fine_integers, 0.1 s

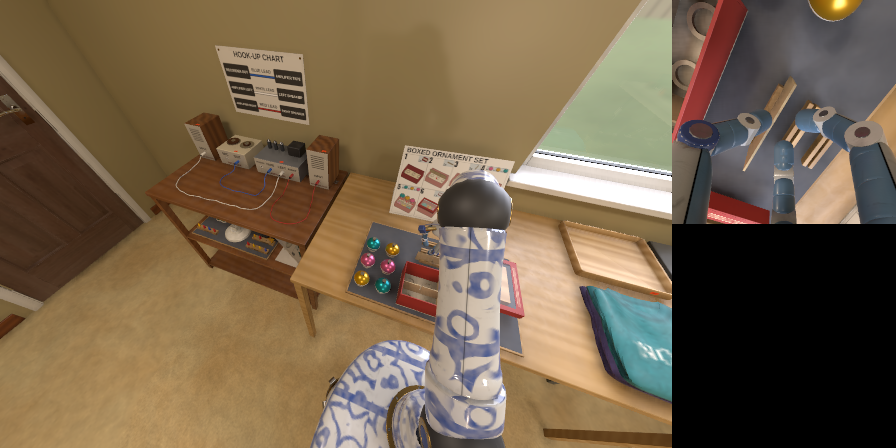R 570 28 101, 0 12 -99, 100 0 0, 24, tips 0 -20 147, 17 10 147, -17 10 147. Base. Camera 13 179 760, 61 24 -75, 36 -93 0
57017,2768,10074,-21542,-21589,-1275,2370,0,-2008,14673,1717,965,14684,-1720,975,14689,0,0,0

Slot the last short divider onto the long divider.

57026,2777,9049,-21572,-21566,-1293,2271,0,-1933,14672,1646,980,14678,-1620,975,14689,16,19,1
